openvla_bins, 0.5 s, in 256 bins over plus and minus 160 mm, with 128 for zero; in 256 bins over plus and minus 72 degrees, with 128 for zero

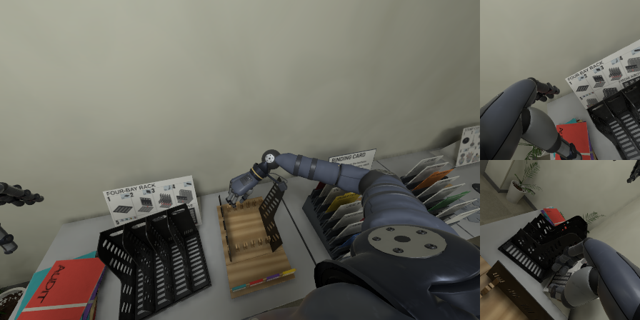R -9 170 645, -22 73 65, -85 19 -50, 20, tips 15 29 124, 24 64 125, 6 65 125, -10 40 66, -21 40 59. L -460 128 339, 0 73 68, 44 61 -66, 96, tips 15 12 123, 21 -106 124, 4 -106 125, -12 -107 122, -28 -104 102. Base. Head -26 43. Camera 1654, 0 -73 -68

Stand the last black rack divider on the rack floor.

220 94 164 129 133 148 54 128 128 128 128 128 128 128 128 128 128 128 128 128 128 128 128 128 128 128 128 128 255 128 128 128 128 128 128 128 128 128 128 128 128 128 128 128 128 128 128 128 128
